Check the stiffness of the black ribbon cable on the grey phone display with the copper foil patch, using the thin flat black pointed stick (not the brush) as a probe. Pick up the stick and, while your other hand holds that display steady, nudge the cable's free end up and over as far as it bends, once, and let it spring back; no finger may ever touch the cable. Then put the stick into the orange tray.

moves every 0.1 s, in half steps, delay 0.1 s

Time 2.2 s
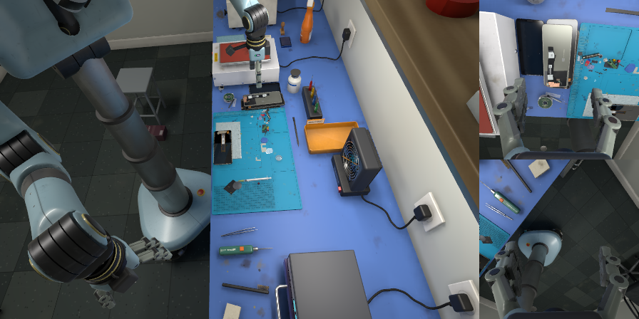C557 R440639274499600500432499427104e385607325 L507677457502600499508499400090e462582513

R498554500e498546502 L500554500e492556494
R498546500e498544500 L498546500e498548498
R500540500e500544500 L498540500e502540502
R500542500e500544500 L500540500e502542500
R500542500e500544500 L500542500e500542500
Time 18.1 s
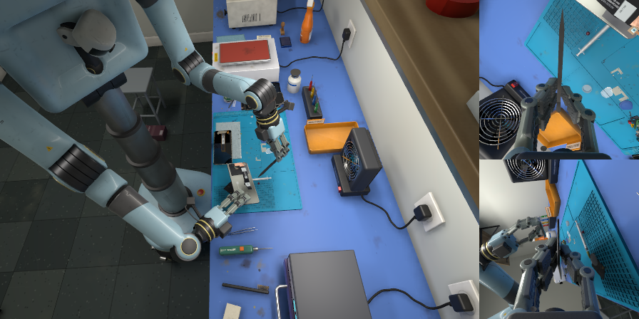C557 R490687336564526572477596485003e398628332 L520682369526593475437536568006e449645437

L492508490
L496504498
hold
hold
L500504500
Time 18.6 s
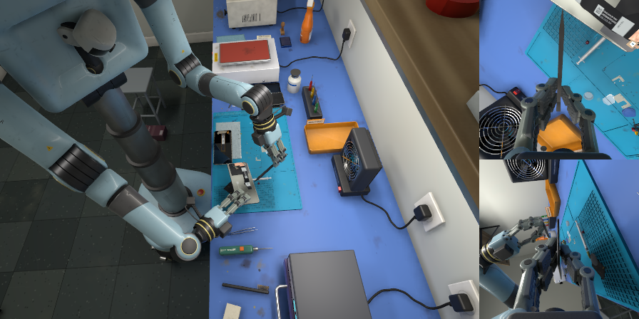C557 R490687336564526572477596485003e398628332 L519684367526593474438537570006e446645434

L500508500
L498514498
L496516496
L494512494
L494504494
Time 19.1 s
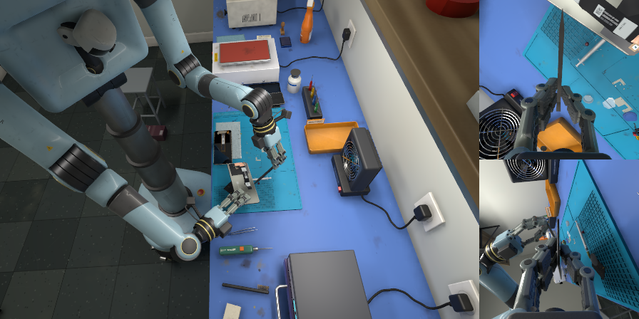C557 R490687336564526572477596485003e398628332 L518687366526593474438537570006e445645434

L490500492502500500500
L486496490
L488488490
L492484496
L498474506
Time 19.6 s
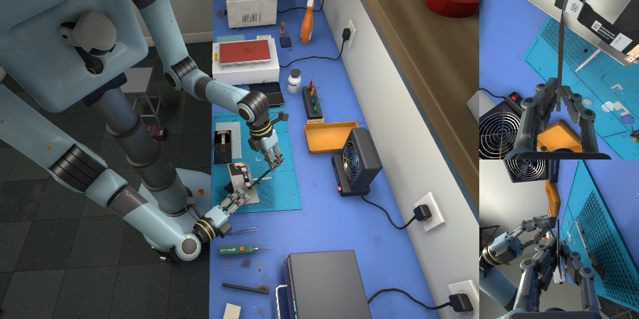C557 R490687336564526572477596485003e398628332 L516686364526593475438536570006e443645431

L502466518
L506456528
L506452536
L504450548
L500454560
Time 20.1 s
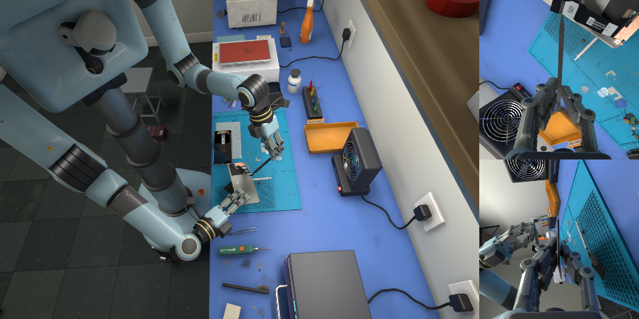C557 R490687336564526572477596485003e398628332 L516676370526593475438536570006e445646435

L496466570
L490478576
L485494580
L481510578
L478526572
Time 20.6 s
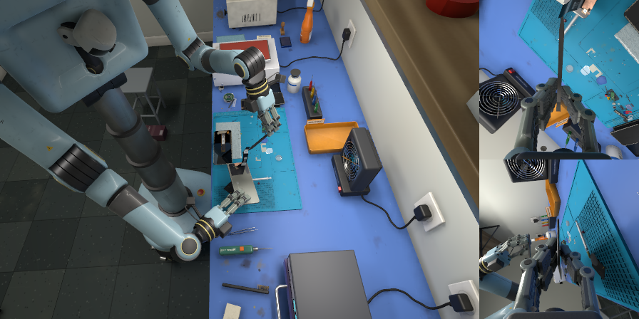C557 R490687336564526572477596485003e398628332 L514670390526593475438536570006e450644462

L476536564
L476544552
L478548540
L480544528
L486536518
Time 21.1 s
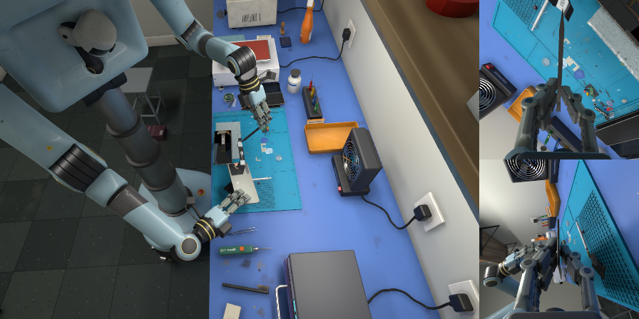C557 R490687336564526572477596485003e398628332 L508680402526593475438536570006e446640478

L490524510
L494516504
hold
hold
hold
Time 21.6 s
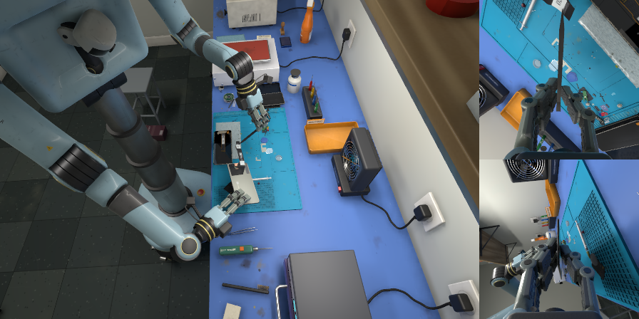C557 R490687336564526572477596485003e398628332 L507685404526593475438536570006e442640480

hold
L504500502
L512498504
L522492506498498502500
L530484508498492502500
L534472510496480506500
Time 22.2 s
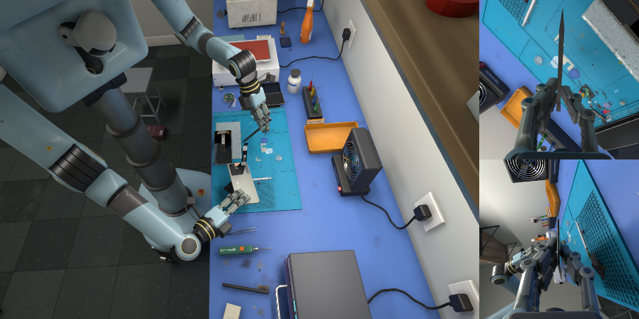C557 R490687336564526572477596485003e398628332 L510684405526593474437536569006e445639482

L536460512494468508500
L536456514492454512500
L536462516490446514500
L538472520490440516500
L542480524490440518500
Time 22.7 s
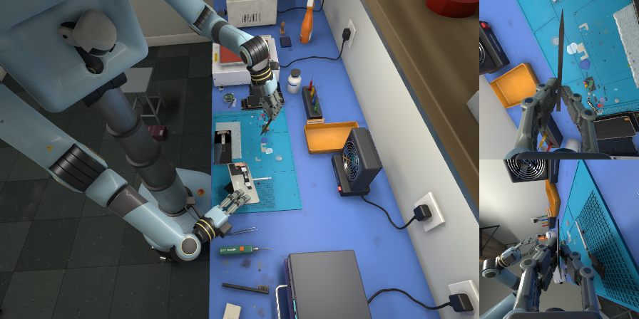C557 R490687336564526572477596485003e398628332 L519675408526594478414533539006e459633486

L544488526490440518500
L546498526488440516500
L548504522488438514500
L550508518488438514500
L550512510488440516500
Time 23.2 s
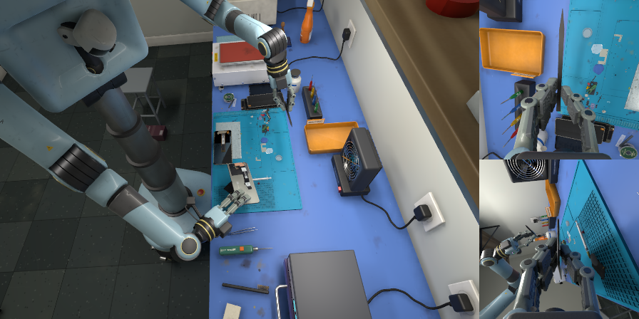C557 R490687336564526572477596485003e398628332 L531674415523596481403520484006e470626489

L550516504488440516500
L548518496488440516500
L548520490490440516500
L546522484490440516500
L546522478488440514500
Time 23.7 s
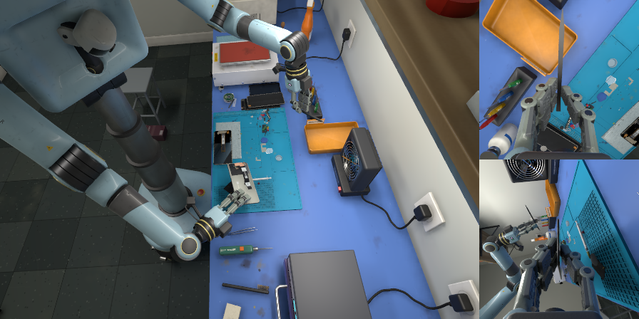C557 R490687336564526572477596485003e398628332 L544678414518597482424502435006e476627481

L546522476488440514500
L544520474488440514500
L544518472488440516500
L544518470488440516500
L542522470488440516500
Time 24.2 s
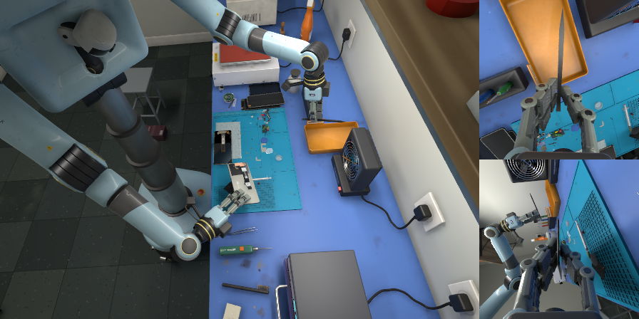C557 R490687336564526572477596485003e398628332 L556684408513597480470485406006e481629465

L538526470488440516500
L534532474488440514500
L528540478488444514500
L518544484490452512500
L512542488492464510500
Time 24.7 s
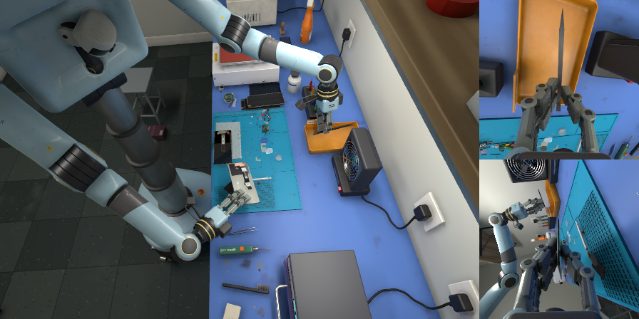C557 R490687336564526572477596485003e398628332 L565693401510596476523474406006e488627451

L506534494496478504500
L502522496498490502500
L500512500500496500500
hold
hold
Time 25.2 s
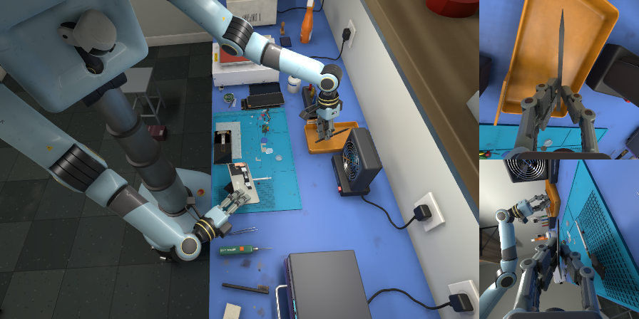C557 R490687336564526572477596485003e398628332 L566699400510596475538473412006e489625445

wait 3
L498502498
L496508498500502500500
L494510496
L496510496500502500500
L496510498
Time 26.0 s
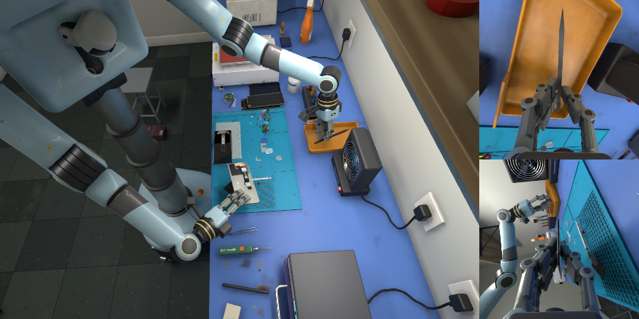C557 R490687336564526572477596485003e398628332 L566701400510596475537473411006e489626445

L498510500
L498512500
L500510500
L500512500
L500510500
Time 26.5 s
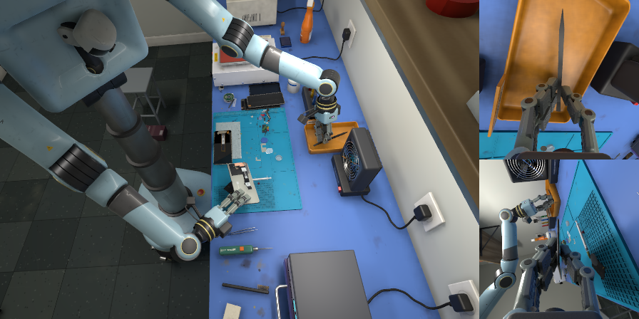C557 R490687336564526572477596485003e398628332 L566704399510596475537473411006e489625443

L498510500
L500510500
L500512500
L500510500
L498510502
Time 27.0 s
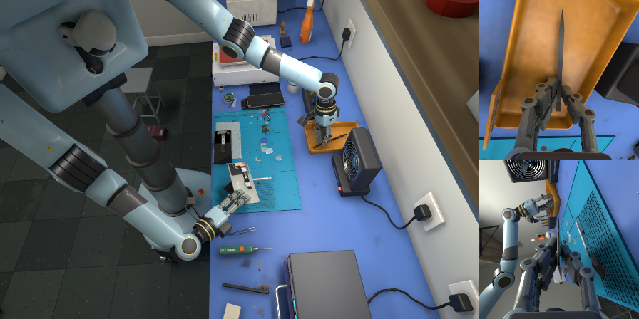C557 R490687336564526572477596485003e398628332 L566707399510596474537473411006e490624441

L498498502
hold
hold
hold
hold
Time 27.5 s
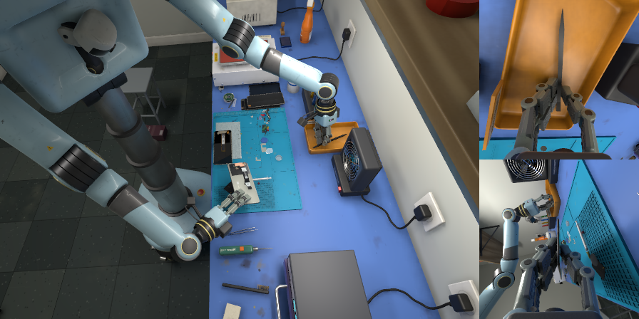C557 R490687336564526572477596485003e398628332 L566707399510596475537473411006e490625441

L500500500
hold
L500498500
L498496500
hold
hold
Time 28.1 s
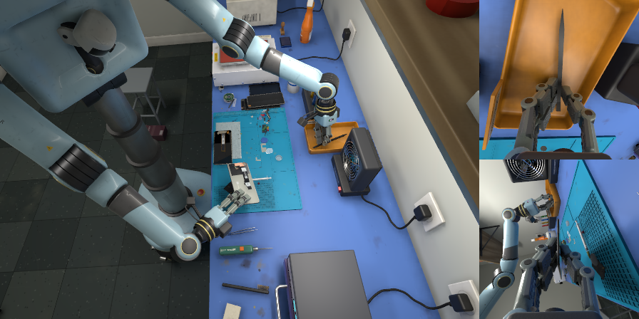C557 R490687336564526572477596485003e398628332 L566707399510596475537473411006e490625441

hold
L500500500500500500511
hold
hold
hold
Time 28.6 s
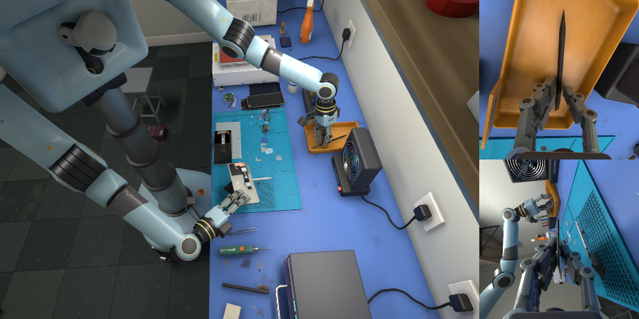C557 R490687336564526572477596485003e398628332 L566707399510596474537473411017e490625441

L498498502
L498488502500504500500
L496472504498508498500
L484444508496518496500
L466426514496532494508
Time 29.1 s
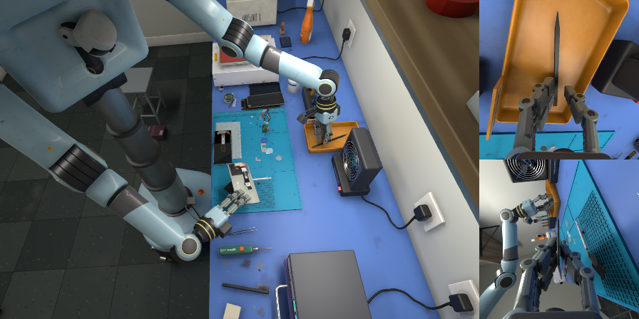C557 R490687336564526572477596485003e398628332 L565703400510596474533472410017e489625444

L440422510494548490500
L414432499494558490524
L394456475494564490500
L386476451496568490529
L384494427498568492500
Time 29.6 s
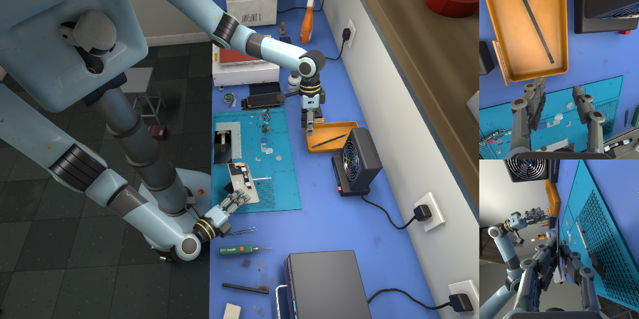C557 R490687336564526572477596485003e398628332 L546687399505594467487468406045e479631463

L389498415500568492528
L393500409500568494500
L395496407502568494521
L397486409504568496500
L401474411506566498500
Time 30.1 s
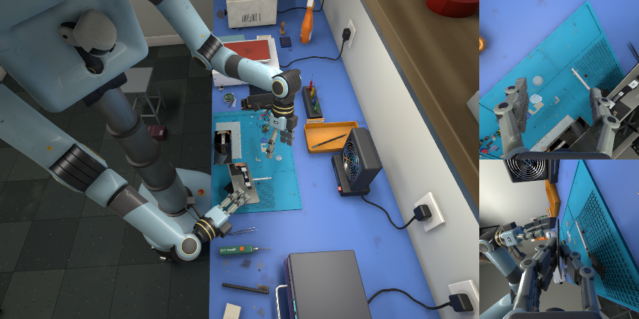C557 R490687336564526572477596485003e398628332 L518686377492595468434471431088e465641450

L405466415508564500500
L410462423508562500500
L422474437508554502500
L438492452506540502500
L462506470504524502500
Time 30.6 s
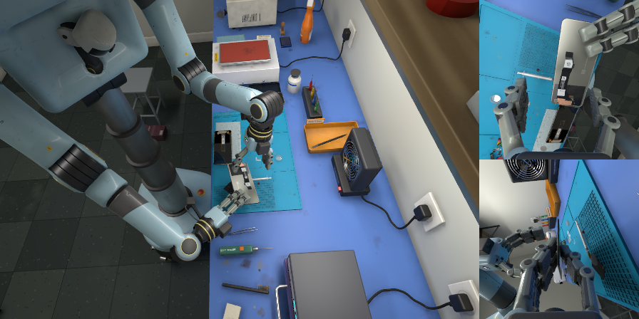C557 R490687336564526572477596485003e398628332 L496679358479596483407475472088e452641423

L480512486502512502500
L494508496
hold
L498500500
hold
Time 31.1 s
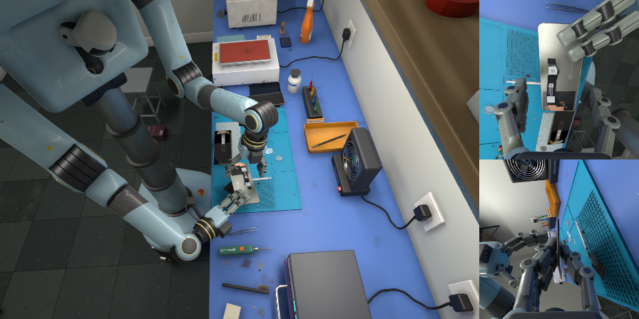C557 R490687336564526572477596485003e398628332 L492681355477596486406474480088e448640417

hold
hold
L498508500500500500497
L496518500498500500493
L494526500498500502500
L492528498
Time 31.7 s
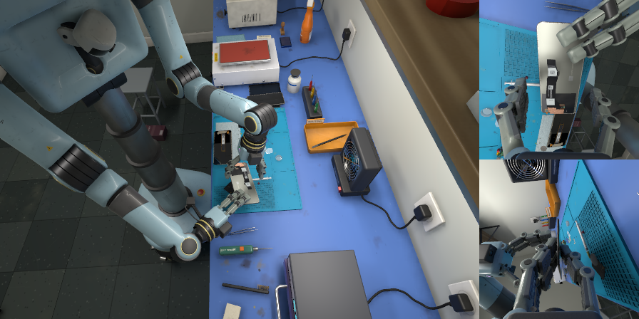C557 R490687336564526572477596485003e398628332 L491684354476596485406474480088e448641417

L494522498
L496514498
hold
hold
hold
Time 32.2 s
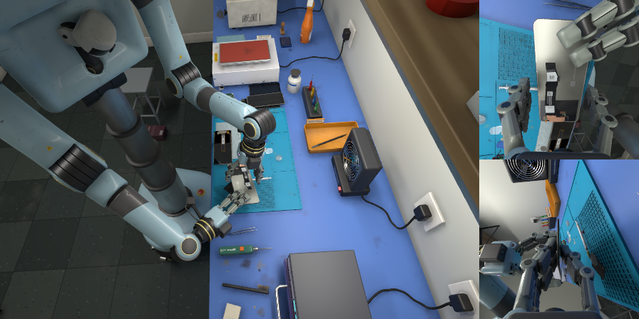C557 R490687336564526572477596485003e398628332 L490688354476596485406473480081e447641418

L500498500500500500482
hold
hold
hold
L500500502500498500493
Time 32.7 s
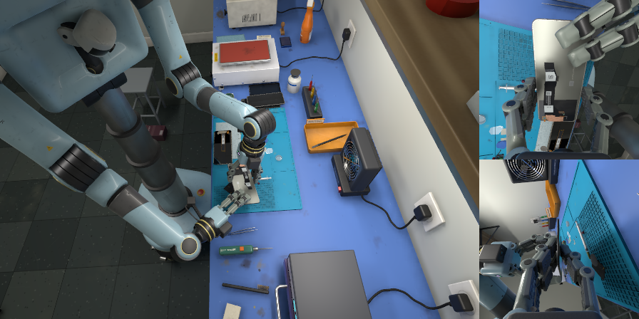C557 R490687336565526572477596485003e398628332 L490688354475596485406473480067e447641418

L500500502500498500493
L502500500500500500504
L502500500
hold
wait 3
R498498500500498500516
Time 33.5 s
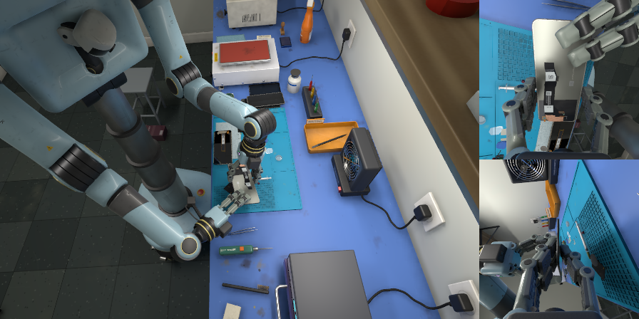C557 R490687336565526572477596485003e398628332 L490688354475596485406472480067e447641418

hold
hold
hold
hold
hold
R496498498
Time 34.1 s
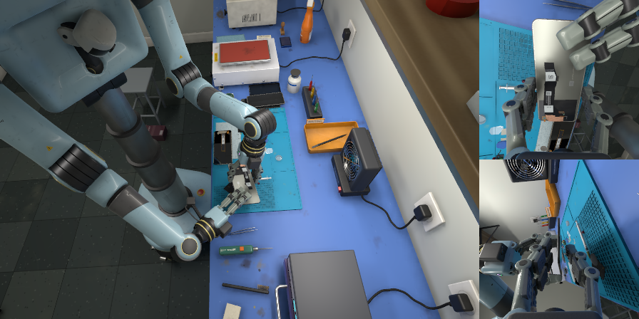C557 R490687336564526572477596485022e398628332 L491688354475596485406472480067e447641418

R492496494
R484494484500500500506 L500498502
R474490472 L500500506500498498500
R466488464500502500513 L502502520500494498500
R464484462 L506504542502486500500
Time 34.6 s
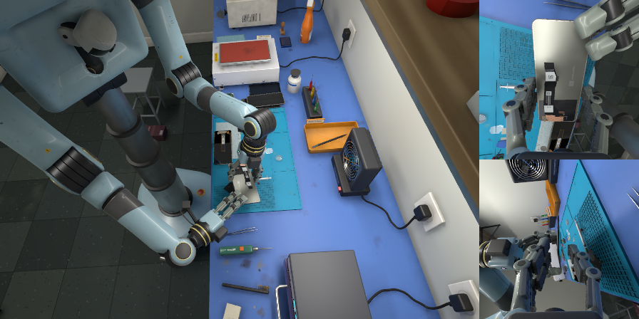C557 R486685332564527572477596485030e395630332 L491688355476596484406473479067e447641418

R470486468500500500506 L512506570504476500500
R478490478 L519510598508464500500
R488494488 L523514616510456498500
L525516624510452498500
L523516626510450498500
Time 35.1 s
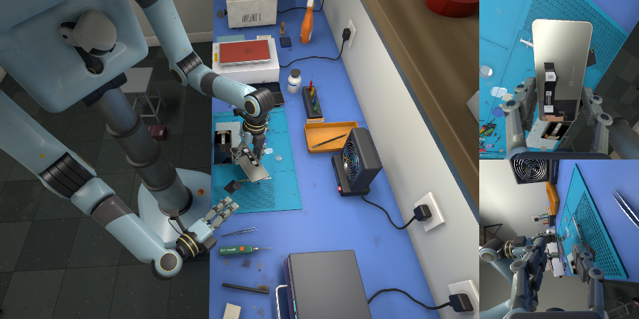C557 R480683325564527572477596485040e389633331 L495691377482597484416476451067e447645437

L523514628512448500500
L521510628512448500500
L519506628510448498500
L517504628510448498500
L515502630512448498500
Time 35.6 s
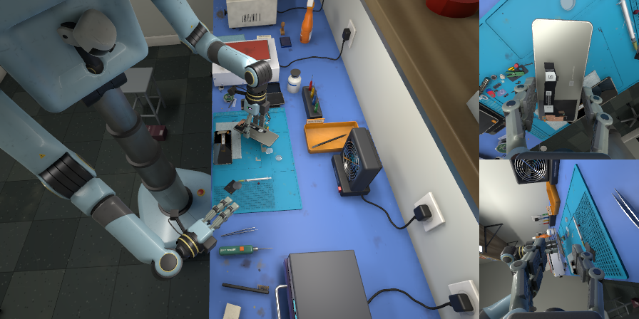C557 R481683325564527572477596485040e389633330 L501693410491599487447484417067e451641473

L517502630512448498500
L517504628510448498500
L517510624510450498500
L517520620510452498500
L517530604508460500500
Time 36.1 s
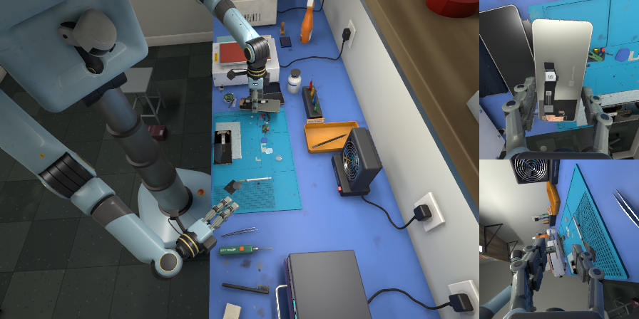C557 R481683325564527572477596485040e389633330 L505695443498600494490493401067e461616506

L513538580506470500500
L508536552506482498500
L502528528504492498500
L500516510
hold
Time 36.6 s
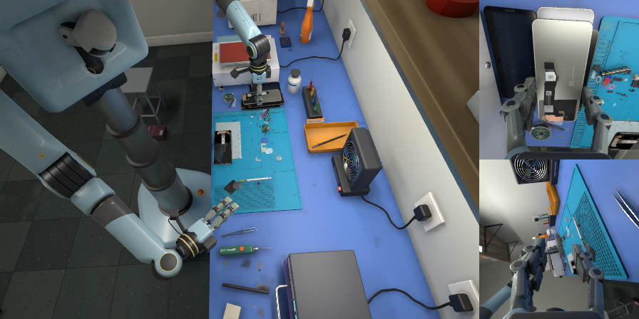C557 R481683325564527572477596485040e389633330 L507704458499600497509498400067e463606513

hold
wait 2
L500500500
L500504500
L502508502
L502510502
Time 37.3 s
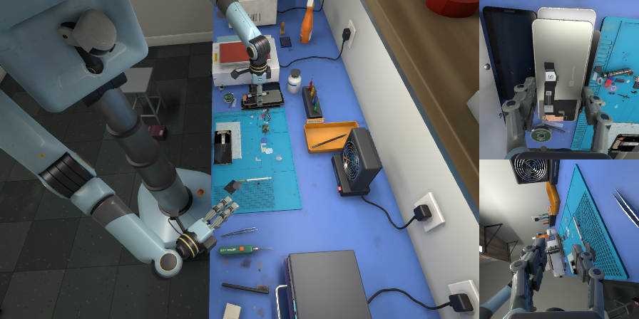C557 R481683325564527572477596485040e389633330 L508704458499600498509498400067e462608512

L502508500
L500508500
L498510500
L500498500
hold
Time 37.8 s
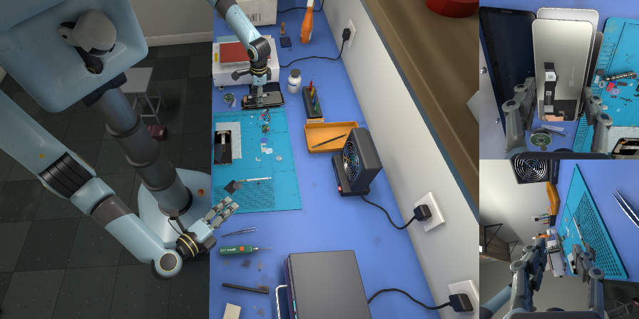C557 R480683325564527572477596485040e389633330 L508706459500600497509497400067e461610511

hold
L498500500
hold
hold
hold
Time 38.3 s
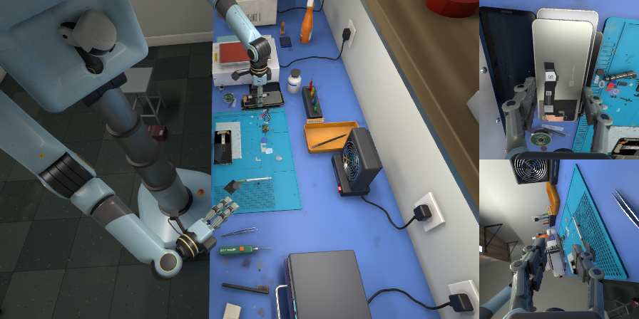C557 R481683325564527572477596485040e389633330 L508706459499600498509498400067e461610511

L500498500500500500513
hold
hold
L498500500
L498496500
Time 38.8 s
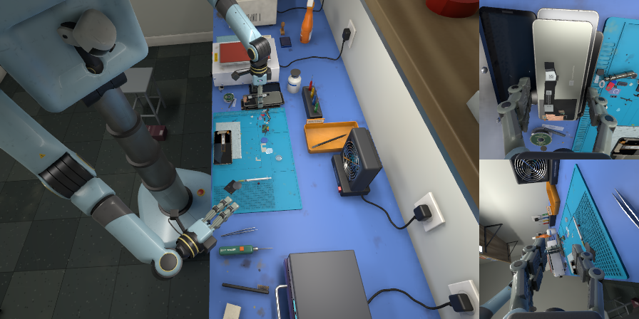C557 R481683325564527572477596485040e389633330 L508706459499600498509498400080e461610511

L500488500
L502476498
L502462496
L502448492
L504436484
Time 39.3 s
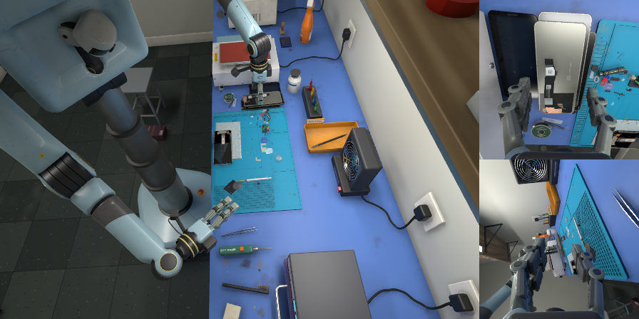C557 R481683325564527572477596485040e389633330 L508700458500600497509498400080e465604513

L506434480
L506438478
L504450482
L502466488
L500480494500500502500
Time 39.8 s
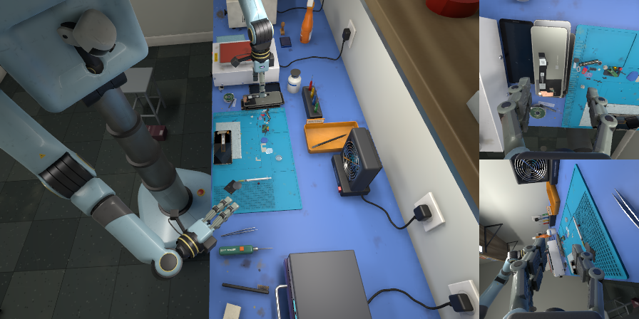C557 R481683325564527572477596485040e389633330 L510685453500600498509498400080e481584514

hold
hold
hold
hold
hold
